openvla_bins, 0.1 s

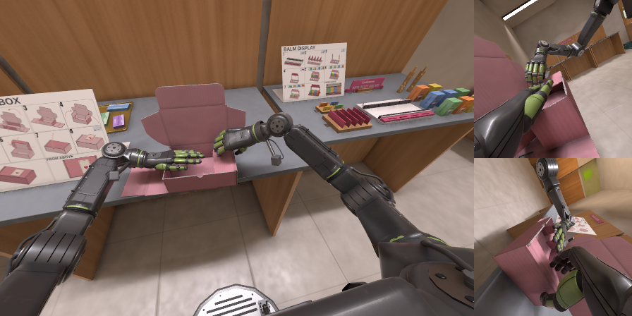R -32 -19 628, -31 32 90, -94 2 -33, 52, tips 15 13 124, 22 80 126, 5 80 125, -13 81 122, -27 83 109. L -199 68 623, 53 64 55, -83 53 19, 29, tips 55 -104 74, 26 -141 100, 4 -154 102, -17 -145 98, -40 -123 85. Base. Camera 1356, 0 -70 -71

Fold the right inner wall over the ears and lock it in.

128 129 129 125 128 128 135 128 130 128 128 128 128 128 126 128 128 126 128 128 126 128 128 128 128 128 128 128 76 128 128 128 128 128 128 128 128 128 128 128 128 128 128 128 128 128 128
